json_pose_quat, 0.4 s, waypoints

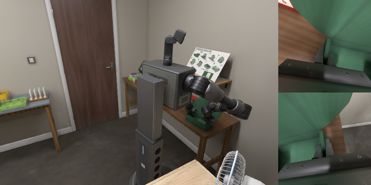R 477 -194 39, 57 -4 -82, -8 -100 -1, 9. L 497 15 30, 55 -4 -83, -8 -100 0, 9. Base. Camera -824 -777 928, 56 72 -41, 78 -62 -1
{"right": {"position": [0.477, -0.194, 0.039], "rotation": [0.010, 0.953, -0.040, 0.301], "gripper": 0.009}, "left": {"position": [0.497, 0.015, 0.030], "rotation": [0.011, 0.957, -0.037, 0.288], "gripper": 0.009}, "base": [0.000, 0.000, 0.000]}

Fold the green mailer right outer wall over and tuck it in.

{"right": {"position": [0.479, -0.195, 0.023], "gripper": 0.008}, "left": {"position": [0.497, 0.014, 0.024], "rotation": [0.011, 0.953, -0.038, 0.301], "gripper": 0.008}}
